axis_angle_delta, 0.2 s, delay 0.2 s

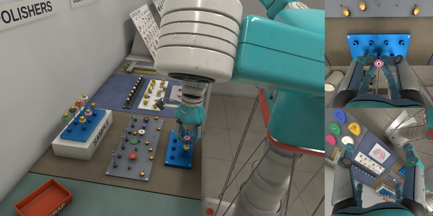R 354 -223 1182, 0 0 -100, 0 100 0, 126, tips 0 -73 123, 72 0 123, 0 72 123, -72 0 123. L 335 162 904, 0 0 -100, 78 -63 0, 16, tips 0 15 123, 14 0 123, 0 -15 123, -15 0 123. Camera 293 676 1341, 20 -81 -55, -96 -26 4

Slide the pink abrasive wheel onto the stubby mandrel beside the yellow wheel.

right position: 0.0 0.0 0.0; rotation: 0.07 0.55 -0.83 0.1
left position: 0.0 0.0 -0.1; gripper: 0.2; thumb: 0.0 -0.1 0.0; index: -0.1 0.0 0.0; middle: 0.0 0.1 0.0; ring: 0.1 0.0 0.0
